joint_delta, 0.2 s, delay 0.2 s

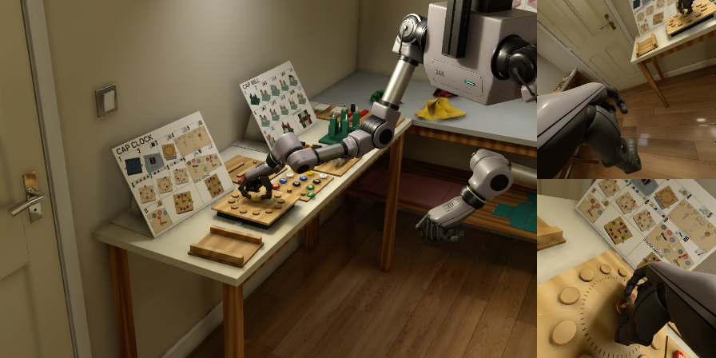R joints 19 0 70 -30 -66 57, 568 -347 43, 1 0 -100, 65 -76 0, 17, tips 15 24 109, 23 69 110, 5 43 74, -11 40 66, -27 38 59. L joints -9 39 127 45 -73 -7, 420 331 174, 0 0 -100, -87 50 0, 28, tips 16 -17 109, 24 -76 110, 5 -43 74, -11 -40 66, -27 -38 59. Torso joints 619. Base. Camera 1546 1363 1037, -47 -78 -42, -86 51 0

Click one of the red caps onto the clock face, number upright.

R409589675737521196502t500498500i500502500m500500499r500500499l500500500 L500499500499500500499t500499500i501500500m500500500r500500500l500500500 B500500500
